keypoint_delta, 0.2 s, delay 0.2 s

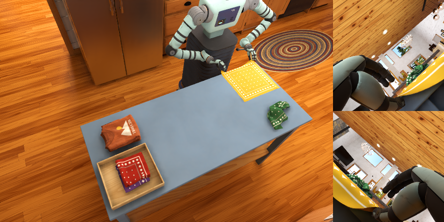R 479 1238 1252, 56 53 -63, 35 -85 -40, 31, tips 13 17 105, 17 60 105, 4 61 105. L 738 1239 1374, 15 53 -83, -9 85 52, 31, tips 13 -17 105, 18 -60 105, 3 -61 105. Base. Camera 2098, 2 82 57, 100 -3 0

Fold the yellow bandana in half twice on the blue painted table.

R500502501502493496496508503t500504500i500496500m500495500 L500502501501492495499507504t499496500i500505500m500503500 B500500500
